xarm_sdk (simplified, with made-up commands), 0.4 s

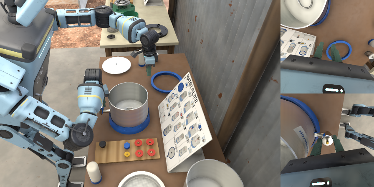R 332 -10 114, 0 0 -100, -96 -28 0, 37. L 607 131 222, 0 1 -100, -5 100 1, 26. Base. Camera 517 -806 962, 3 72 -69, 100 -5 -1
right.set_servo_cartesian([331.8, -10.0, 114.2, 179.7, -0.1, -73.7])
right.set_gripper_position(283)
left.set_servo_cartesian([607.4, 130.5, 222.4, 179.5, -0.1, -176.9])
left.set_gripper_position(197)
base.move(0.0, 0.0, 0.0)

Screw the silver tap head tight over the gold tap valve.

right.set_servo_cartesian([332.0, -9.8, 115.3, 179.8, 0.1, -72.7])
right.set_gripper_position(399)
left.set_servo_cartesian([607.2, 130.5, 222.2, 179.5, -0.1, -176.9])
